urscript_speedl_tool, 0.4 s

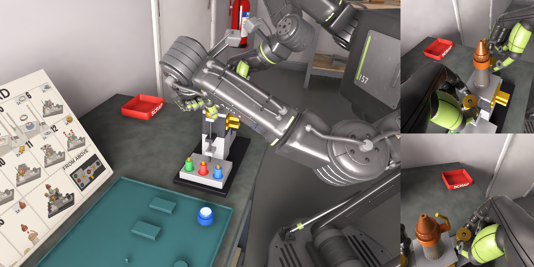R 69 323 714, -42 89 -20, -43 0 90, 8, tips 15 30 124, 15 63 125, 7 44 71, -10 40 63, -21 39 57. L 27 324 615, 43 88 21, 43 0 -90, 8, tips 15 -30 124, 15 -63 125, 6 -44 71, -10 -40 63, -21 -39 57. Base. Camera 507, 1 53 85, 100 -1 0

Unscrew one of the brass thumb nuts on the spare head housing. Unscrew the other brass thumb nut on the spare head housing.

speedl(in_tool([0.002, 0.002, 0.000, 0.38, 0.01, -0.73]), a=5) # right
rq_move(255) # right
set_thumb([-0.004, -0.015, 0.014]) # right
set_index([-0.005, 0.011, 0.015]) # right
set_middle([0.000, 0.000, -0.009]) # right
set_ring([0.000, 0.000, -0.006]) # right
set_little([0.000, 0.003, -0.007]) # right
speedl(in_tool([0.000, 0.003, 0.000, 0.40, 0.00, -0.73]), a=5) # left
rq_move(255) # left
set_thumb([-0.003, 0.014, 0.016]) # left
set_index([-0.004, -0.011, 0.015]) # left
set_middle([0.000, 0.000, -0.009]) # left
set_ring([0.000, 0.000, -0.006]) # left
set_little([-0.001, 0.000, -0.006]) # left
set_base([0.000, 0.000, 0.000])
